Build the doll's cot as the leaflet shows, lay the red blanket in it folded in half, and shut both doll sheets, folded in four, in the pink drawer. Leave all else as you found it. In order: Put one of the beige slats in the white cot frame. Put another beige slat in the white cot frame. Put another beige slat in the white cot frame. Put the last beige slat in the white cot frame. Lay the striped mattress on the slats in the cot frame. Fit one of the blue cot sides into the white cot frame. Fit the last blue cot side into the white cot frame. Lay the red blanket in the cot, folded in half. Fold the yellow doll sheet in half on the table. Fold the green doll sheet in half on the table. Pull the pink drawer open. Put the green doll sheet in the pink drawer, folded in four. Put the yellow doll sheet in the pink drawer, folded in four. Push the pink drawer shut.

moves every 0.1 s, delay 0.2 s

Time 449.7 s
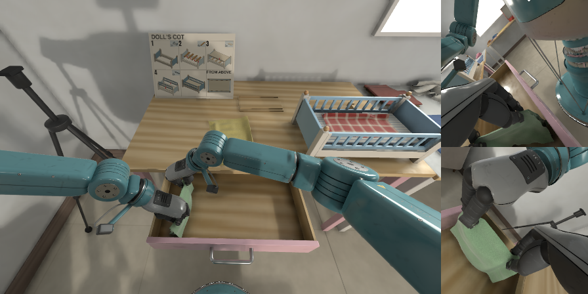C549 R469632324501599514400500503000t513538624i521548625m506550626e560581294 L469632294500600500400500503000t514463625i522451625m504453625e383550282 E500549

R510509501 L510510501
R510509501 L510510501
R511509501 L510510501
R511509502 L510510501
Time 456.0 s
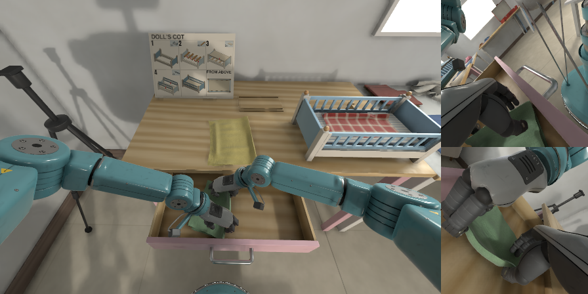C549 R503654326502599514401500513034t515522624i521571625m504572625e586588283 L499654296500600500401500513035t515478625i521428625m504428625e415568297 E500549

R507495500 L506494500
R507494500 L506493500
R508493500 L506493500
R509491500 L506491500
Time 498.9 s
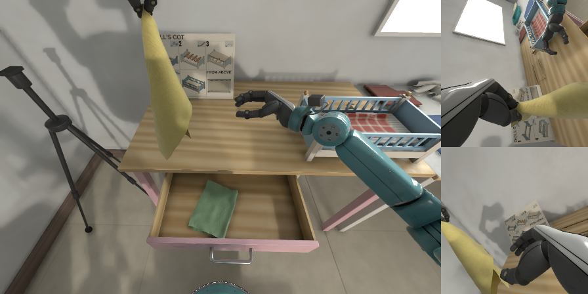C549 R513574350402517501501500600041t515519625i521575625m504575625e602589270 L461525362468582547417500444000t512458624i522454624m503450627e402513290 E500549

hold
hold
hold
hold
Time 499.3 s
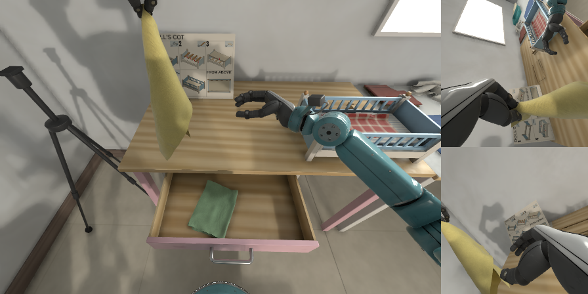C549 R513574350402517501501500600041t515519625i521575625m504575625e602589270 L461525362468582547417500444000t512458624i522454624m503450627e402513290 E500549

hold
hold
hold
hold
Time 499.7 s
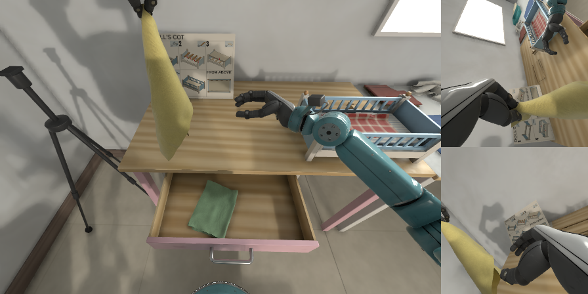C549 R513574350402517501501500600041t515519625i521575625m504575625e602589270 L461525362468582547417500444000t512458624i522454624m503450627e402513290 E500549

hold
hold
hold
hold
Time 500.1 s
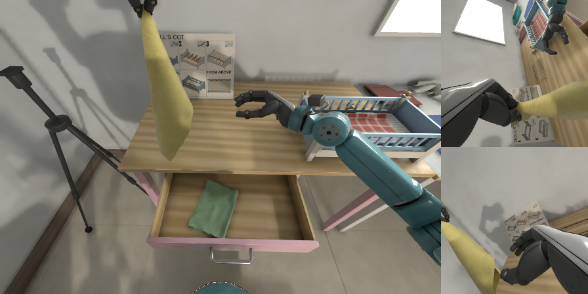C549 R513574350402517501501500600041t515519625i521575625m504575625e602589270 L461525362468582547417500444000t512458624i522454624m503450627e402513290 E500549

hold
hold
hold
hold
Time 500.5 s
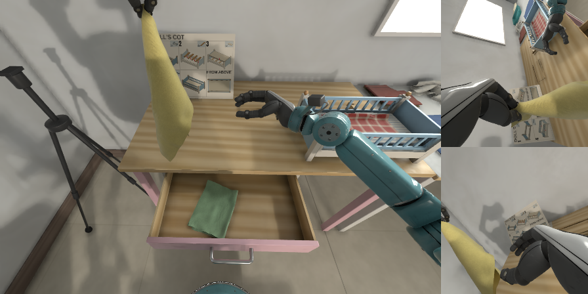C549 R513574350402517501501500600041t515519625i521575625m504575625e602589270 L461525362468582547417500444000t512458624i522454624m503450627e402513290 E500549

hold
R497498500499500499500 L500500499500505500500
R494495501499500498500 L499500499500509500500
R492494502499501498500 L498500499500511500500
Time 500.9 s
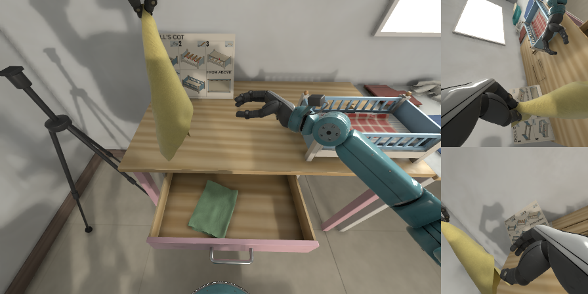C549 R513574350402518501501500600041t515519625i521575625m504575625e602589270 L461525362468582548417500444000t512458624i522454624m503450627e402513290 E500549

R493494503499501498500 L498500499500512500500
R494495503498501498500 L499501498500512500500
R494495503498501497500 L499501499500512500500
R493494502 L499500499500512500500
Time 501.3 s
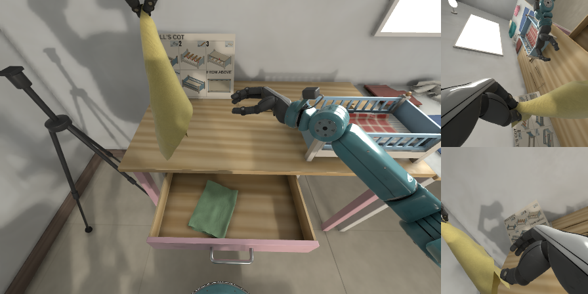C549 R510572351402520502502502600041t515519625i521575625m504575625e600589272 L460525362476582552409500459000t512458624i522454624m503450627e399515289 E500549

R493494502499501498500 L499500499500512500500
R493495502499501497500 L499501499500512500500
R493494502499501497500 L499501499500512500500
R493495502499501498500 L499501499500512500500
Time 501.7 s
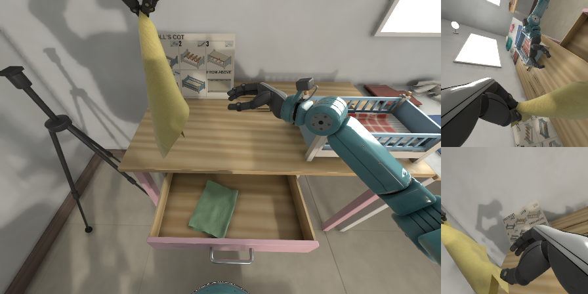C549 R507570352403524503504504600041t515519625i521575625m504575625e598588275 L460525361486582556403500475000t511458624i522454624m503450627e397518289 E500549

R493495502499501498500 L499500499500512500500
R493494502498501498500 L499500498500512500500
R494494503498501497500 L499500499500512500500
R494495503e497497506 L499501499500511500500e501501501
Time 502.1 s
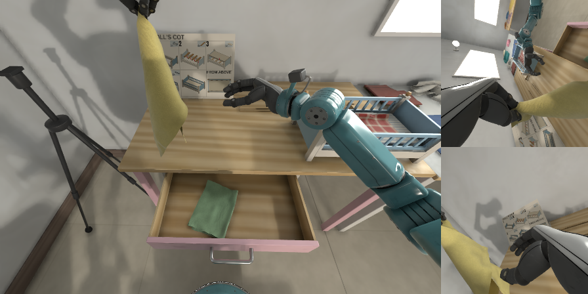C549 R504568353404527504505505600041t515519625i521575625m504575625e595587279 L460526361496582557400500493000t511458624i522454624m503450627e397521290 E500549

R493495502499500498500e496494509 L499501499500511500500
R493495502499501497500 L499500499500512500500
R493494503499501497500 L499500499500512500500
R493495503499501498500 L499501500500512500500
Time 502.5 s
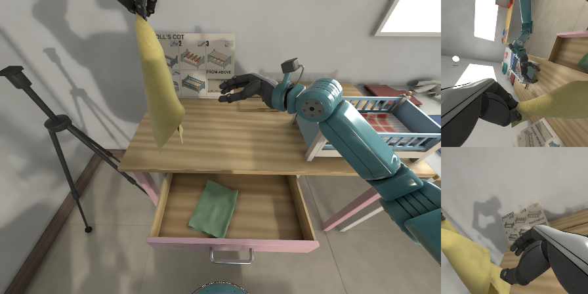C549 R502565354405531504506507600041t515519625i521575625m504575625e593585282 L460525360506582557400500510000t511458624i522454624m503450627e397522291 E500549

R493495502498501498500 L499500500500512500500
R494494502498501498500 L499501499500512500500
R494494502499501498500 L499501499500511500500
R493495502499501498500 L499501500500511501500
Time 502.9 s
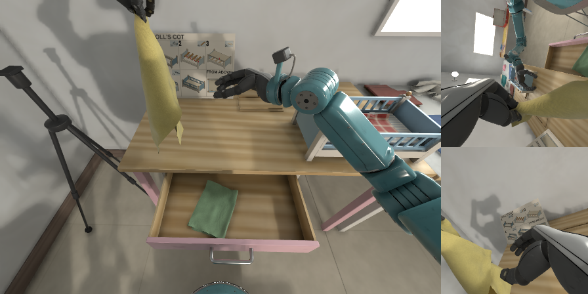C549 R499564355406534504508509599041t515519625i521575625m504575625e590582285 L460526360515582556403500525000t511458624i522454624m503450627e400523292 E500549

R493494502499501497500 L500500500500512501500
R493494503499501497500 L500500499500512500500
R494495503499500498500 L499500499500511500500
R496498501499500499500 L499501500500507500500
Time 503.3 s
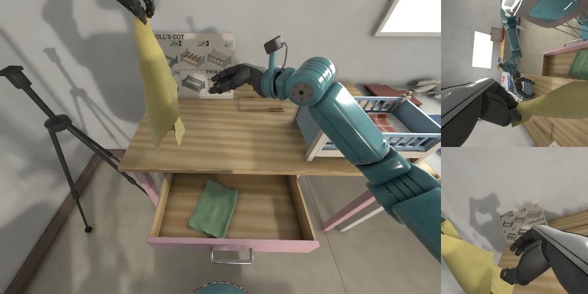C549 R496561356407537505510510599041t515519625i521575625m504575625e587580289 L460526360525582552410500544000t511458624i522454624m503450627e404523295 E500549

R499499500
hold
hold
hold
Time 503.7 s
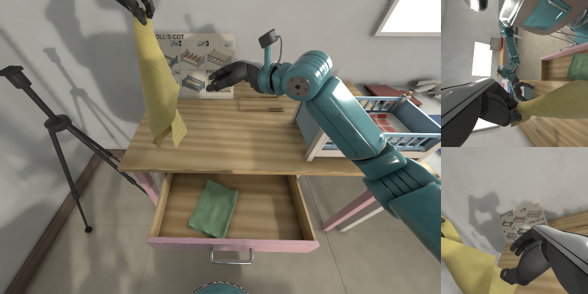C549 R495560356408539505510511599041t515519625i521575625m504575625e585578290 L460526360530582549414500551000t511458624i522454624m503450627e406523296 E500549

hold
hold
hold
hold
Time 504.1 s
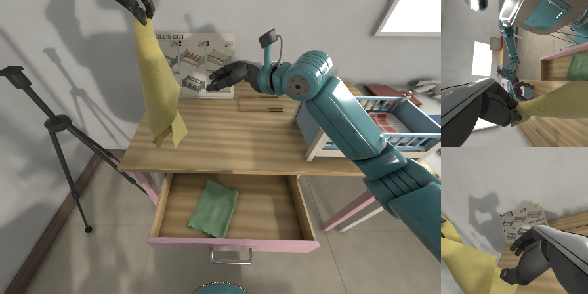C549 R495560356408539505510511599041t515519625i521575625m504575625e585578290 L460526360529582550414500551000t511458624i522454624m503450627e406523296 E500549

hold
hold
hold
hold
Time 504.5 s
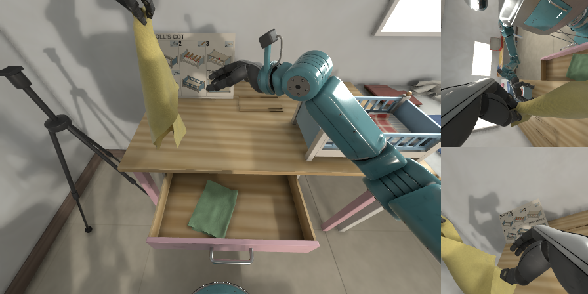C549 R495560356408539505510511599041t515519625i521575625m504575625e585578290 L460526360529582550414500551000t511458624i522454624m503450627e406523296 E500549

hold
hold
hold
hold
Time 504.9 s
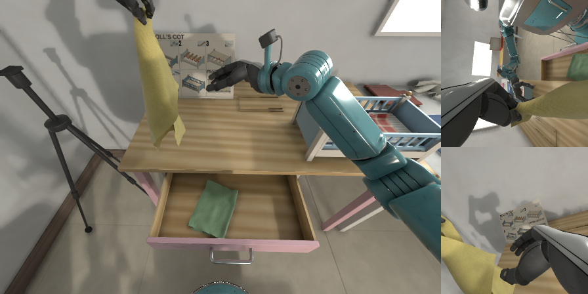C549 R495560356408539505510511599041t515519625i521575625m504575625e585578290 L460526360529582550414500551000t511458624i522454624m503450627e406523296 E500549

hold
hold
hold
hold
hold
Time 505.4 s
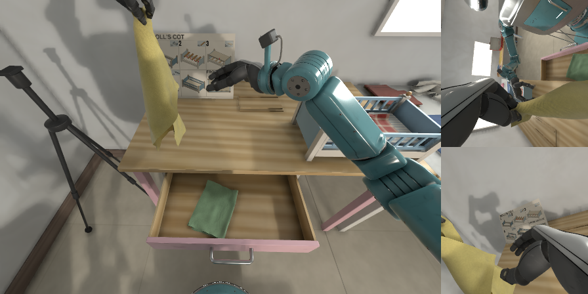C549 R495560356408539505510511599041t515519625i521575625m504575625e585578290 L460526360529582550414500551000t511458624i522454624m503450627e406523296 E500549

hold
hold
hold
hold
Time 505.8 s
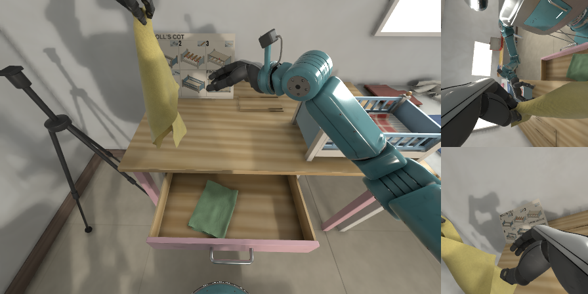C549 R495560356408539505510511599041t515519625i521575625m504575625e585578290 L460526360529582550414500551000t511458624i522454624m503450627e406523296 E500549

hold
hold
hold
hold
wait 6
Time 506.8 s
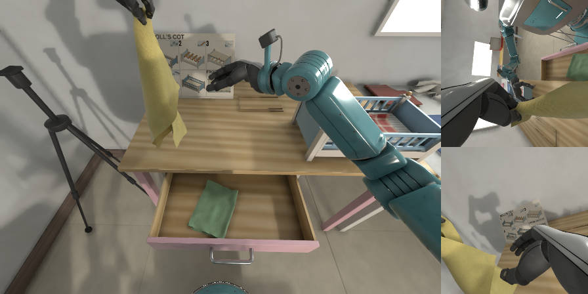C549 R495560356408539505510511599041t515519625i521575625m504575625e585578290 L460526360529582550414500551000t511458624i522454624m503450627e406523296 E500549

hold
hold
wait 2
R499501500499496500500t500506500i500495500m500496500 L500500496500502500500
R499501500499493500500 L500500491500505500500
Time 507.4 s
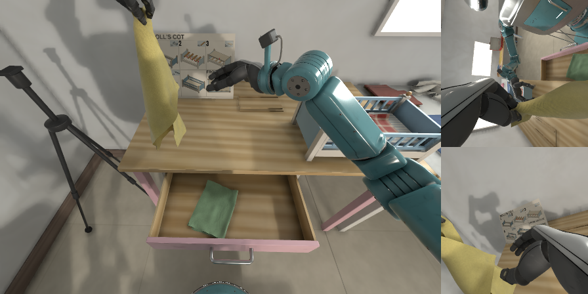C549 R495560356408539505510511599041t515519625i521575625m504575625e585578290 L460526360529582550414500551000t511458624i522454624m503450627e406523296 E500549

R500501500499491500500i500495500m500496501 L500500489500506500500
R500501500499491501500t500501500i500499500m500500501 L501500489500506500500
R500500501499491501500t500508498i500495499m500498499 L501500490499506500500
R499500500498491501500t500501500i500499500m500497500 L501500490499506500500
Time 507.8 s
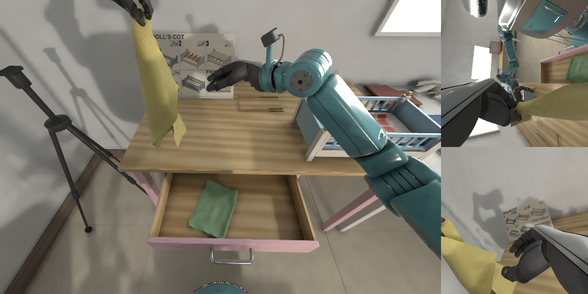C549 R494560356408539497502513599031t515524625i521570625m504571625e585577291 L460526357532582548417500555000t511458624i522454624m503450627e405524296 E500549

R499501500498491500500t500505499i500496499m500497499 L500500490500506500500e497498499
R499502500499491500500t500497500i500501500m500499500 L500500489500506500500
R499501500499491501500t500498500 L500500489500506500500
R498500500499491501500 L501501489500507500500i496521488
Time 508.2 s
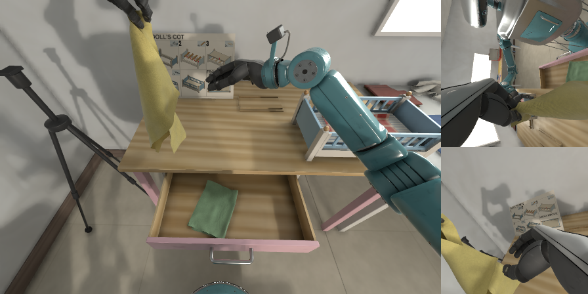C549 R494560355408537485490514598025t515528624i521567625m504569625e585575292 L461526353535582545421500562000t511458624i522455624m503450627e404524295 E500549

R499500500499491501500 L501500490500506500500
R499501500499490501500 L501500490499506500500
R499501500498491500500 L501500489499506500500
R498501500498491500500 L501500490500506500500
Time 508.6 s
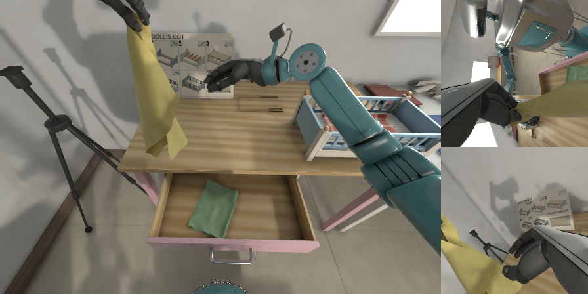C549 R494561355411536471475516596027t515526624i521568625m504569625e582574294 L461526347540582542428500569000t511458624i521454624m503450627e403525295 E500549

R498501500499491501500 L500500490500506500500
R498501500499491501500 L500500490500506500500
R499501500499491500500 L500500490500506500500
R498500500499491500500 L501500489500506500500
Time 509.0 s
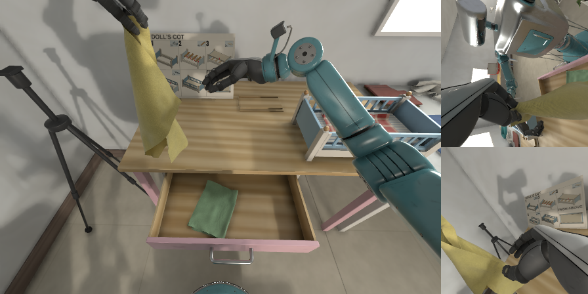C549 R493561354416534458462517591027t515526624i521568625m504569625e578572296 L461526343543582538434500575000t511458624i521454624m503450627e402525295 E500549

R495502498499491501500 L501500489500506500500
R493503495499492501500 L501500490500506500500
R490503493499492500500 L500500490499506500500
R489503493499493500500 L501500490499506500500
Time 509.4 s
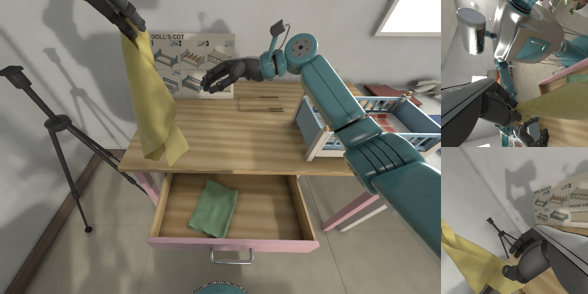C549 R492562354422533447450518585027t515526624i521568625m504569625e573569299 L462526338546582534441500581000t511458624i521454624m503450627e402526295 E500549

R488504493499493501500 L501500490500506500500e497498497
R489504493499493501500 L501500490500506500500e498497499
R489503493499492500500e488493504 L500499493500504500500e499500500
R488505494499492500500
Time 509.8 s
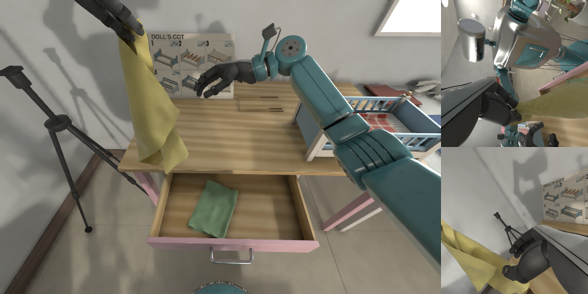C549 R488563350428531438441519578027t515526624i521568625m504569625e568568300 L462527334549582530448500585000t511458624i521455624m503450627e401527294 E500549

R488502494499492501500
R489504492499493500500
R494502496
R498501499500499500500
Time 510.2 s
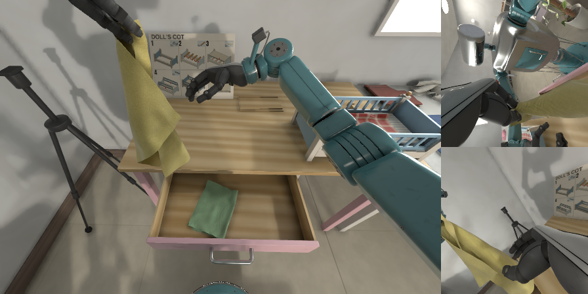C549 R483565347435529430432520571027t515526624i521568625m504569625e562566301 L462526332550582528451500587000t511458624i521454624m503449627e401527294 E500549

hold
hold
hold
hold
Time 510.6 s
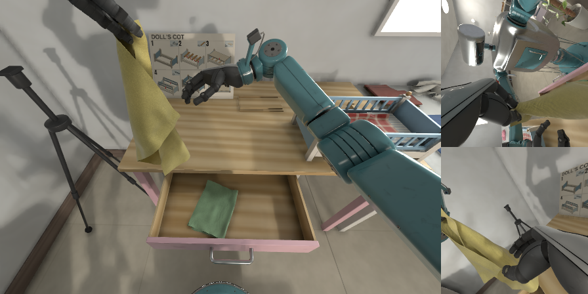C549 R482565346438529427430520568027t515526624i521568625m504569625e560565302 L462526332550582528451500587000t511458624i521454624m503450627e401527294 E500549

hold
hold
hold
hold
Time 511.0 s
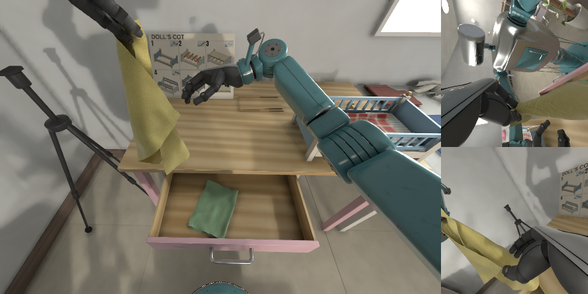C549 R482565346438529427430520568027t515526624i521568625m504569625e560565302 L462526332550582528451500587000t511458624i521454624m503450627e401527294 E500549

hold
hold
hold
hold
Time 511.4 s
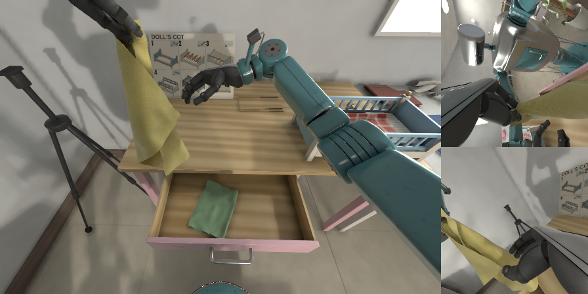C549 R482565346438529427430520568027t515526624i521568625m504569625e560565302 L462526332550582528451500587000t511458624i521454624m503450627e401527294 E500549

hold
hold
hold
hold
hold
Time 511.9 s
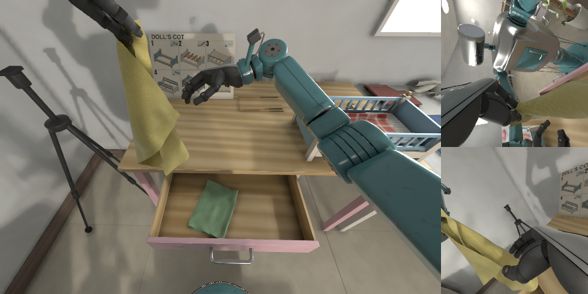C549 R482565346438529427430520568027t515526624i521568625m504569625e560565302 L462526332550582528451500587000t511458624i521454624m503450627e401527294 E500549

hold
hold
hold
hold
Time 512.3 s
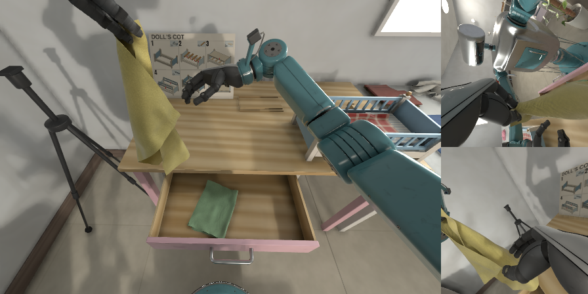C549 R482565346438529427430520568027t515526624i521568625m504569625e560565302 L462526332550582528451500587000t511458624i521454624m503450627e401527294 E500549

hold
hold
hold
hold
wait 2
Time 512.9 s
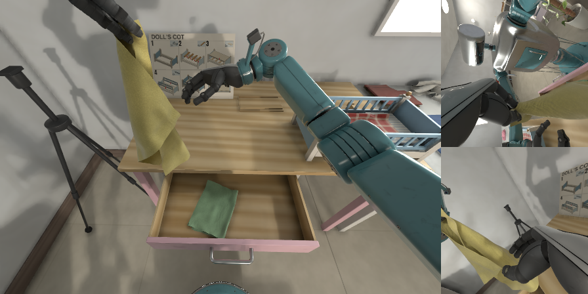C549 R482565346438529427430520568027t515526624i521568625m504569625e560565302 L462526332550582528451500587000t511458624i521454624m503450627e401527294 E500549

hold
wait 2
R497501495
R493502490
R492503488
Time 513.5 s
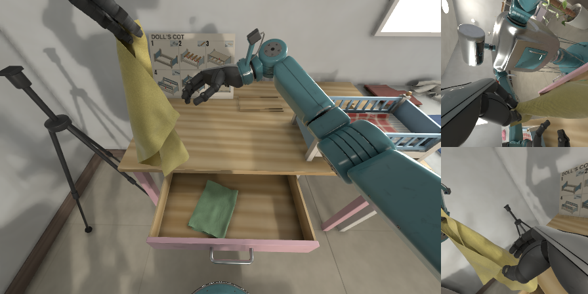C549 R482565346438529427430520568027t515526624i521568625m504569625e560565302 L462526332550582528451500587000t511458624i521454624m503450627e401527294 E500549

R492502489
R492503489
R492502489
R493503490
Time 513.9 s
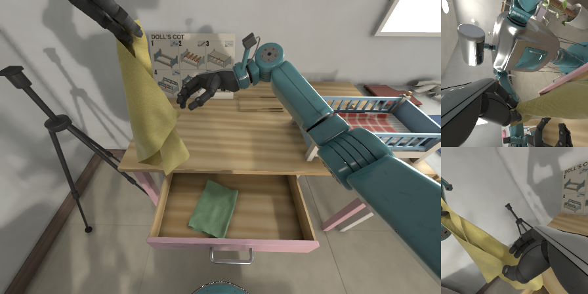C549 R479566342438529427430520568027t515526624i521568625m504569625e561569300 L462526332550582528451500587000t511458624i521454624m503449627e401527294 E500549

R494503492
R495503493
R495503493
R494503493
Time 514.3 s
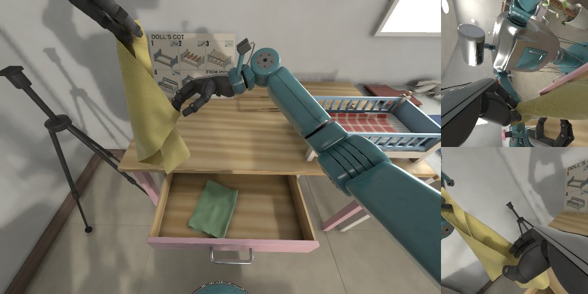C549 R476567338438529427430520568027t515526624i521568625m504569625e561572299 L462526332550582528451500587000t511458624i521454624m503449627e401527294 E500549

R494502494
hold
hold
R500500500
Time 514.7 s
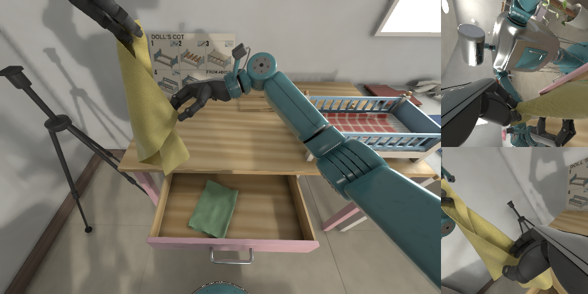C549 R474568335438529427430520568027t515526624i521568625m504569625e561574298 L462526332550582528451500587000t511458624i521454624m503449627e401527294 E500549

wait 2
R499500499
R498500498
hold
R499500499
hold
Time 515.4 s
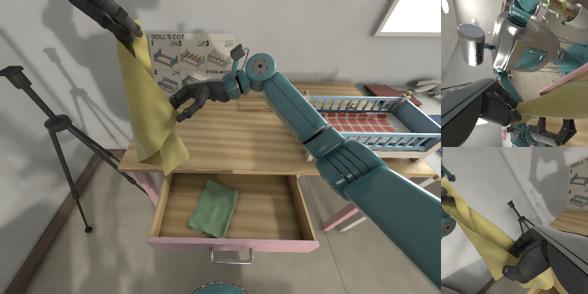C549 R473568334438529427430520568027t515526624i521568625m504569625e561574298 L462526332550582528451500587000t511458624i521454624m503449627e401527294 E500549

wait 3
Rt500502500i500499500m500498500
Rt500504500i500497500m500496500
hold
Rt500503500i500497500m500496500
Rt500503500i500497500m500496500
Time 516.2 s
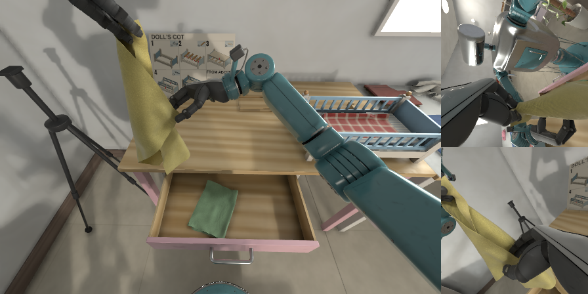C549 R472568334438529427430520568023t515528624i521566625m505566625e561574298 L462526332550582528451500587000t511458624i521454624m503449627e401527294 E500549

Ri500497500m500496500
Rt500503500i500497500m500496500
Rt500503500i500497500m500496500
Rt500503500i500497500m500496500
Rt500503500i500496500m500496500
